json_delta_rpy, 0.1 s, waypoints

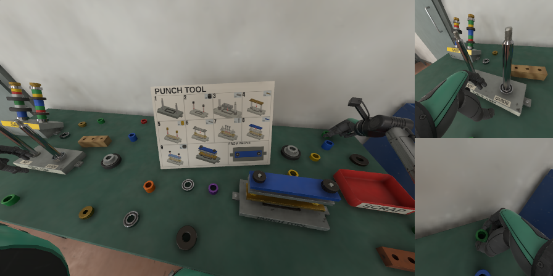R 742 -389 21, 30 40 -86, 80 -60 0, 16, tips 15 24 125, 15 66 125, 6 43 74, -10 40 66, -21 39 60. L 301 724 80, 36 -23 -90, -64 -77 -6, 56, tips 15 -11 125, 24 -82 126, 7 -83 125, -10 -40 66, -22 -39 59. Base. Head 13 33. Camera 159 21 445, 71 19 -67, 23 -97 -4

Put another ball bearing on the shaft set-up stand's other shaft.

{"right": {"position": {"x": -0.2, "y": 0.0, "z": 0.4}, "rotation": {"roll": 0.0, "pitch": 0.1, "yaw": 0.0}, "grip": 0.00, "thumb": {"thumb_x": 1.0, "thumb_y": 18.0, "thumb_z": -5.0}, "index": {"index_x": 2.0, "index_y": -16.0, "index_z": -5.0}, "middle": {"middle_x": 0.0, "middle_y": 0.1, "middle_z": -4.0}, "ring": {"ring_x": 0.0, "ring_y": 0.0, "ring_z": -4.0}, "little": {"little_x": 1.4, "little_y": 0.0, "little_z": -4.0}}, "left": {"position": {"x": -61.9, "y": -6.7, "z": 3.0}, "rotation": {"roll": 0.8, "pitch": 1.4, "yaw": 13.0}, "grip": 0.58, "thumb": {"thumb_x": 0.1, "thumb_y": -0.2, "thumb_z": 0.0}, "index": {"index_x": 0.0, "index_y": -0.5, "index_z": -0.1}, "middle": {"middle_x": 0.0, "middle_y": 0.2, "middle_z": 0.1}, "ring": {"ring_x": 0.0, "ring_y": 0.0, "ring_z": 0.2}, "little": {"little_x": 0.1, "little_y": 0.0, "little_z": 0.0}}, "base": {"forward": -0.2, "left": -0.2, "turn_left": 0.0}}
